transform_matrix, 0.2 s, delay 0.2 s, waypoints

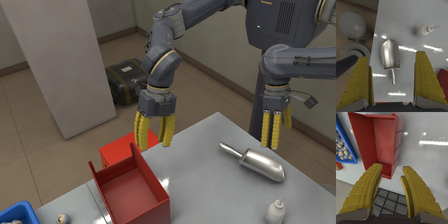R 820 30 1078, 34 8 -94, -91 29 -31, 51. L 513 260 1021, 14 26 -95, 97 14 18, 106. Camera 1132 463 1632, -51 -58 -64, -71 71 -7
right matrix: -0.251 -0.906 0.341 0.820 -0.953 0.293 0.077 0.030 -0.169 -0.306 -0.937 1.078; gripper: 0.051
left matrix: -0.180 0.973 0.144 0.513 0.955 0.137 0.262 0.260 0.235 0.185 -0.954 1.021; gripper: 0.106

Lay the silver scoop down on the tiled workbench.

done
